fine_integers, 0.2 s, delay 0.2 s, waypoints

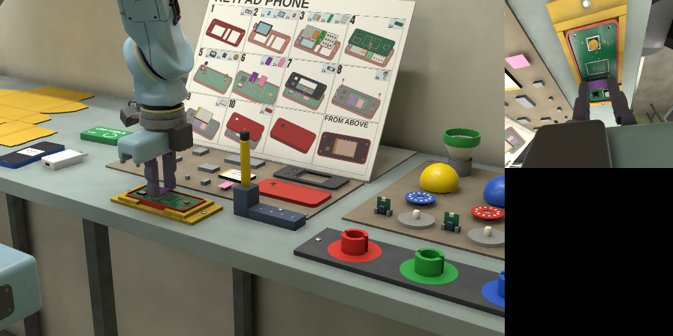R 429 -105 28, 0 0 -100, -100 -1 0, 25. Base. Camera -332 -830 421, 76 56 -34, 59 -81 -2
42882,-10482,2809,-22265,22071,-6,2477,0,0,0

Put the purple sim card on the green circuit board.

42602,-10439,2409,-22239,22230,50,2413,1,-1,0
